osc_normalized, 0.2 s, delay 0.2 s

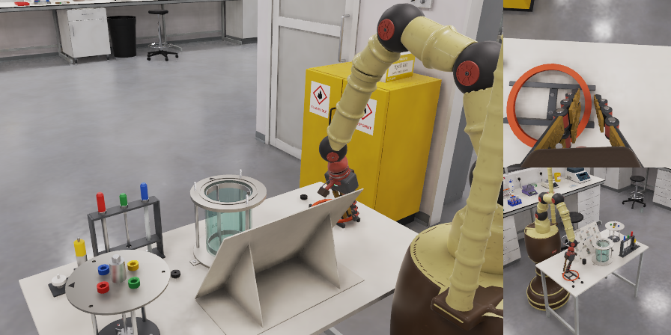R 544 -131 36, 1 -39 -92, -100 -8 2, 25. Base. Camera -375 920 810, 74 -53 -41, -58 -82 1

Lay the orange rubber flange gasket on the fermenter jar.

[0.001, -0.002, -0.003, 0.000, 0.000, 0.000, 0.62, 0.000, 0.000, 0.000]
